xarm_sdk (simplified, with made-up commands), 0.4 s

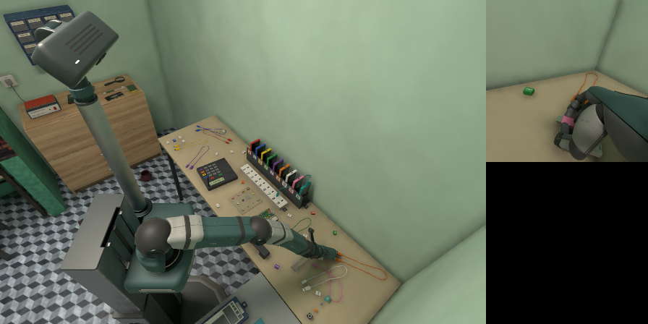R 757 203 -5, 17 47 -87, 94 -34 0, 4, tips 19 33 105, 20 60 107, 7 44 71. Base. Camera 313 -366 1249, 1 69 -73, 100 0 1
arm.set_servo_cartesian([756.7, 202.5, -4.8, -180.0, -30.0, 69.9])
arm.set_gripper_position(32)
arm.move_thumb(18.9, 33.1, 105.3)
arm.move_index(20.3, 59.9, 107.1)
arm.move_middle(6.5, 43.5, 70.6)
base.move(0.0, 0.0, 0.0)

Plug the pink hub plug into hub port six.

arm.set_servo_cartesian([756.3, 202.9, -8.0, -179.8, -30.0, 69.8])
arm.set_gripper_position(0)
arm.move_thumb(19.1, 47.9, 97.7)
arm.move_index(22.0, 43.8, 97.9)
arm.move_middle(6.6, 43.6, 66.6)
